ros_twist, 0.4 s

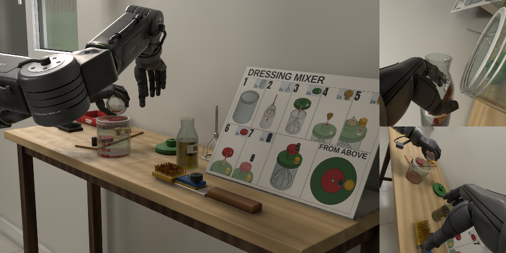R 447 -321 211, 6 6 -100, 70 70 9, 81, tips 13 -10 103, 18 89 104, 3 90 105, -11 90 102, -24 88 86. L 601 5 128, 78 1 -62, -53 55 -65, 37, tips 16 -9 104, 18 -57 105, 4 -60 106, -11 -63 102, -23 -60 91. Base. Camera -256 -1255 394, 65 73 -21, 74 -67 1

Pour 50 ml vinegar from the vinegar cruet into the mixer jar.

right_twist: {linear: {x: 0.000, y: 0.000, z: 0.000}, angular: {x: 0.00, y: 0.00, z: 0.00}}
right_gripper: {position: 0.081}
right_thumb: {thumb_x: 0.000, thumb_y: 0.000, thumb_z: 0.000}
right_index: {index_x: 0.000, index_y: 0.000, index_z: 0.000}
right_middle: {middle_x: 0.000, middle_y: 0.000, middle_z: 0.000}
right_ring: {ring_x: 0.000, ring_y: 0.000, ring_z: 0.000}
right_little: {little_x: 0.000, little_y: 0.000, little_z: 0.000}
left_twist: {linear: {x: 0.006, y: -0.002, z: 0.011}, angular: {x: 0.18, y: -0.16, z: -0.02}}
left_gripper: {position: 0.022}
left_thumb: {thumb_x: 0.000, thumb_y: 0.000, thumb_z: 0.000}
left_index: {index_x: 0.000, index_y: 0.000, index_z: 0.000}
left_middle: {middle_x: 0.000, middle_y: 0.000, middle_z: 0.000}
left_ring: {ring_x: 0.000, ring_y: 0.000, ring_z: 0.000}
left_little: {little_x: 0.000, little_y: 0.000, little_z: 0.000}
cmd_vel: {linear: {x: 0.000, y: 0.000}, angular: {z: 0.000}}
